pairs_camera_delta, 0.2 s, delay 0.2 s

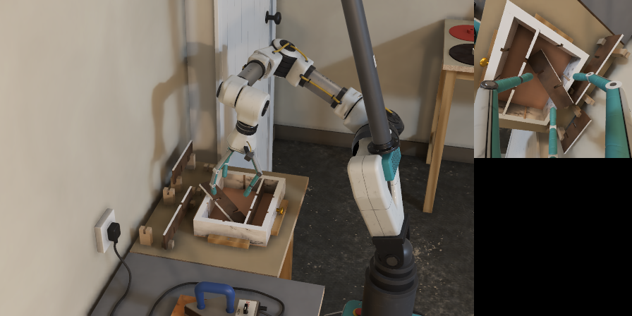R -25 83 2074, -24 80 55, -93 -36 12, 98, tips 0 -55 200, 48 28 199, -48 28 199. Camera 2112, 0 -85 -53

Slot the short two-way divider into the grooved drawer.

position x=-10 y=-5 z=+8 rotation rx=+9.4 ry=-24.7 rz=-12.3 grip=+1 thumb thumb_x=+0 thumb_y=+0 thumb_z=+0 index index_x=+0 index_y=+0 index_z=+0 middle middle_x=+0 middle_y=+0 middle_z=+0
